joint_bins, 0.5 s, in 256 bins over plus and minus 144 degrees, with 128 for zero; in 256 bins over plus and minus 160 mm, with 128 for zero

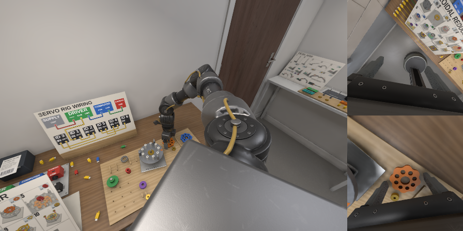R joints 76 65 -121 89 -46 -5 -82, 400 -539 28, 0 0 -100, 26 -97 0, 94. L joints 131 40 -122 96 -84 30 139, 522 359 445, 0 0 -100, 0 -100 0, 110. Torso joints 851. Base. Head -60 42. Camera 92 -73 754, 37 -64 -67, -87 -50 0

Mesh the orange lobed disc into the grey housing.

128 128 128 128 128 128 128 160 128 128 128 128 128 128 128 255 128 128 128 128 128 128
